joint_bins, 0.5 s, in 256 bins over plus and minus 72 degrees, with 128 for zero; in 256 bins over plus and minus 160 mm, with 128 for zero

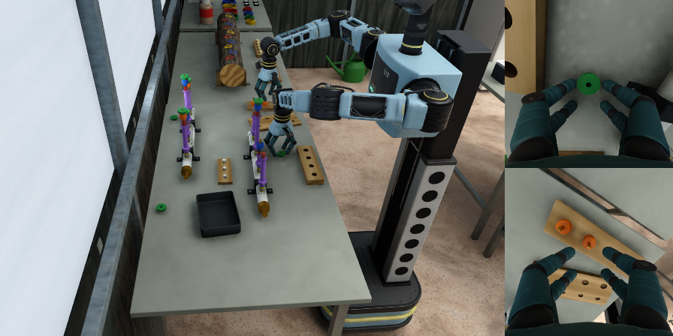R joints 90 84 -104 98 -92 76 -16, 417 -464 73, -1 0 -100, -87 -50 0, 37, tips 19 -26 131, 19 27 131, -19 26 131, -19 -27 131. L joints 89 -13 -116 68 -82 66 95, 408 -123 17, 0 0 -100, 97 26 0, 35, tips 18 26 131, 19 -25 131, -19 -25 131, -19 25 131. Torso joints 691. Base. Camera 637 1142 904, -8 -79 -61, -100 8 2

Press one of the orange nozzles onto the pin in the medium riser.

128 128 128 128 128 128 128 84 128 128 128 128 128 128 128 128 128 128 128 128 131 132 130 133 129 129 129 30 128 122 126 128 138 125 128 137 125 128 118 125 128 128 128 128
